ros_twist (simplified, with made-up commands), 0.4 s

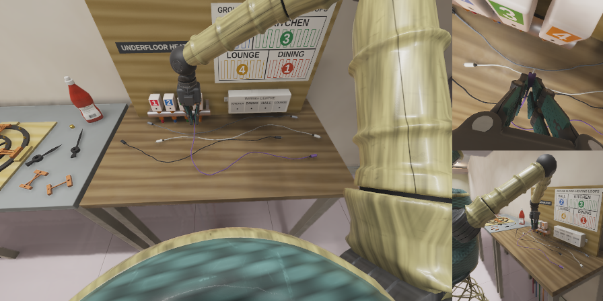R 735 -15 112, 0 0 -100, -13 -99 0, 11. Base. Head -12 49. Camera 126 -18 596, 64 -14 -76, -22 -98 0

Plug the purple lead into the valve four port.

twist: {linear: {x: 0.062, y: -0.040, z: -0.004}, angular: {x: -0.01, y: 0.00, z: -0.07}}
gripper: {position: 0.000}
cmd_vel: {linear: {x: 0.000, y: 0.000}, angular: {z: 0.000}}
head: {pan: 0.00, tilt: 0.00}
